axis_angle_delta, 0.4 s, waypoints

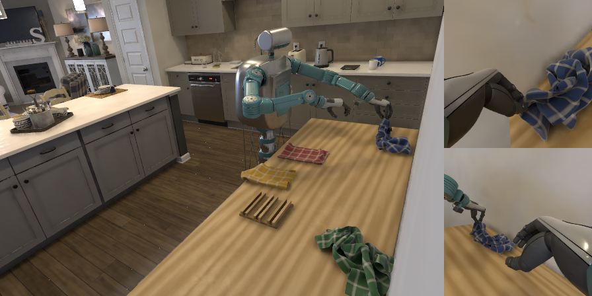R 532 -186 1079, 24 48 -84, 90 22 38, 34, tips 15 22 124, 21 71 125, 4 72 125. L 712 128 969, 36 1 -93, -93 11 -36, 0, tips 15 -35 125, 21 -48 125, 4 -50 126. Base. Camera 883 -1659 1616, -56 71 -43, 81 57 -11

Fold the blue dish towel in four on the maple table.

right position: 0.0 0.0 0.0; gripper: 3.5; thumb: 0.0 -0.1 0.0; index: 0.0 0.0 0.0; middle: 0.0 0.0 0.0
left position: -1.5 -1.4 6.0; rotation: 0.11 -0.80 -0.59 2.5; thumb: 0.2 -2.4 -0.9; index: -0.2 1.3 -0.5; middle: 0.0 0.7 -0.4
